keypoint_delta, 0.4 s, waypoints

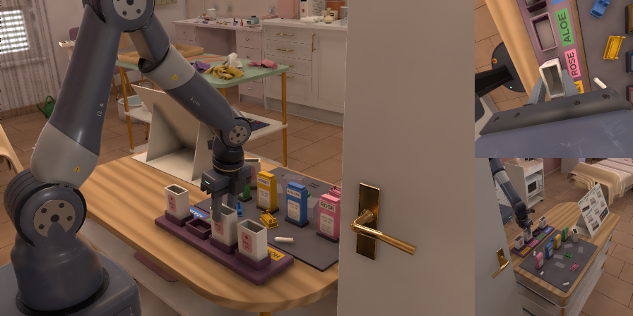R -58 537 983, -13 98 15, 73 0 68, 33. Base. Camera 647, -2 38 93, 100 5 0

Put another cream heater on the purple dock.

R500509501525500522476500477 B500500500
